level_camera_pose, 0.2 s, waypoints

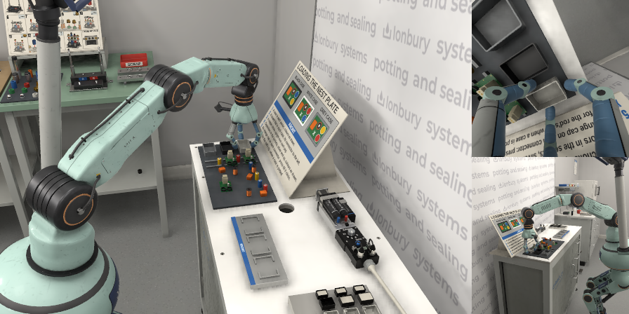R 23 816 1390, -1 100 -1, 75 1 66, 52, tips 0 -34 147, 30 17 147, -30 17 147. Base. Camera 845, 0 53 85, 100 0 0
R506704597499600499575501566052t500500500i500500500m500500500 B500500500

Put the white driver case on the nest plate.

R506704598499600499575501566041t500505500i495497500m505497500
